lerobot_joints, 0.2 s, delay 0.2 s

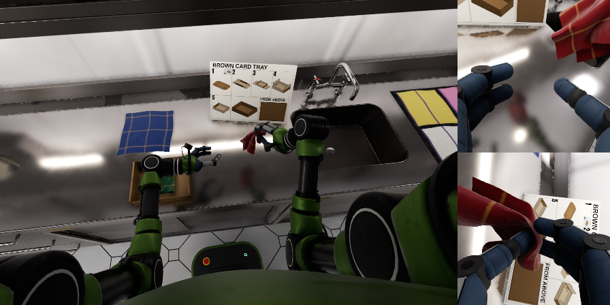R joints 12 -3 124 21 -111 -30, 523 -190 271, 70 49 -52, 54 12 84, 0, tips 0 -7 143, 12 9 146, -12 8 145. L joints -1 -2 88 84 -92 27, 510 -4 180, 50 -77 -40, -70 -63 33, 40, tips 0 29 145, 12 -28 146, -12 -28 147. Torso joints 840. Base. Camera 98 -10 928, 48 -7 -88, -15 -99 0
{"right_j1.pos": 12.3, "right_j2.pos": -3.5, "right_j3.pos": 123.9, "right_j4.pos": 21.2, "right_j5.pos": -111.4, "right_j6.pos": -29.9, "right_grip.pos": 0, "right_thumb_x.pos": 0.0, "right_thumb_y.pos": -7.0, "right_thumb_z.pos": 143.4, "right_index_x.pos": 11.5, "right_index_y.pos": 8.6, "right_index_z.pos": 145.7, "right_middle_x.pos": -11.5, "right_middle_y.pos": 7.7, "right_middle_z.pos": 145.1, "left_j1.pos": -1.3, "left_j2.pos": -1.6, "left_j3.pos": 88.0, "left_j4.pos": 84.5, "left_j5.pos": -92.3, "left_j6.pos": 27.2, "left_grip.pos": 31, "left_thumb_x.pos": 0.0, "left_thumb_y.pos": 28.9, "left_thumb_z.pos": 145.3, "left_index_x.pos": 11.5, "left_index_y.pos": -28.0, "left_index_z.pos": 146.5, "left_middle_x.pos": -11.5, "left_middle_y.pos": -27.8, "left_middle_z.pos": 146.5, "t1.pos": 840.1, "forward.pos": 0.0, "left.pos": 0.0, "turn_left.pos": 0.0}

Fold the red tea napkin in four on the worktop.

{"right_j1.pos": 12.3, "right_j2.pos": -3.5, "right_j3.pos": 123.9, "right_j4.pos": 21.2, "right_j5.pos": -111.4, "right_j6.pos": -29.9, "right_grip.pos": 0, "right_thumb_x.pos": 0.0, "right_thumb_y.pos": -1.4, "right_thumb_z.pos": 141.2, "right_index_x.pos": 11.5, "right_index_y.pos": 1.9, "right_index_z.pos": 142.9, "right_middle_x.pos": -11.5, "right_middle_y.pos": 2.7, "right_middle_z.pos": 143.1, "left_j1.pos": -3.7, "left_j2.pos": 3.4, "left_j3.pos": 78.2, "left_j4.pos": 84.8, "left_j5.pos": -99.5, "left_j6.pos": 4.9, "left_grip.pos": 31, "left_thumb_x.pos": 0.0, "left_thumb_y.pos": 29.0, "left_thumb_z.pos": 145.2, "left_index_x.pos": 11.5, "left_index_y.pos": -28.1, "left_index_z.pos": 146.4, "left_middle_x.pos": -11.5, "left_middle_y.pos": -27.9, "left_middle_z.pos": 146.4, "t1.pos": 840.1, "forward.pos": 0.0, "left.pos": -0.1, "turn_left.pos": 0.0}
